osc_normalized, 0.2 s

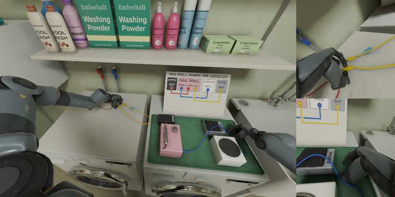R 625 -332 22, 2 50 -87, 98 -17 -7, 14, tips 17 25 124, 25 68 125, 6 44 75, -13 41 67. L 634 432 19, 6 -1 -100, -100 3 -6, 2, tips 17 -32 107, 25 -55 108, 6 -44 67, -13 -41 59. Base. Camera 132 27 627, 71 23 -66, 31 -95 0

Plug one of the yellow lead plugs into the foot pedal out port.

[-0.027, 0.036, 0.006, 0.000, 0.000, 0.000, 0.70, 0.000, 0.000, 0.000, 0.000, 0.000, 0.000, 0.000, 0.000, 0.000, 0.000, 0.000, 0.000, -0.045, -0.105, 0.225, -0.011, -0.152, 0.000, 1.00, 0.000, 0.000, 0.000, 0.000, 0.000, 0.000, 0.000, 0.000, -0.006, 0.000, -0.006, -0.008, 0.000, 0.000, 0.000]
